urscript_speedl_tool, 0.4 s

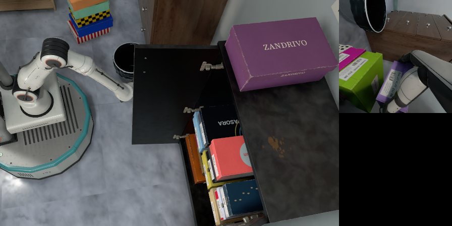R 143 1550 873, 87 49 5, -6 0 100, 136, tips 24 -17 173, 30 155 173, 6 153 175, -19 159 166, -40 148 145. Base. Camera 1983, 11 91 40, 99 -12 0

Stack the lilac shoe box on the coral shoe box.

speedl(in_tool([0.015, -0.026, -0.209, -0.23, -0.05, -0.13]), a=5)
rq_move(3)
set_thumb([-0.003, -0.001, 0.001])
set_index([0.000, 0.000, 0.000])
set_middle([0.000, 0.000, 0.000])
set_ring([0.000, 0.000, 0.000])
set_little([0.000, 0.000, 0.000])
set_base([0.000, 0.000, 0.000])
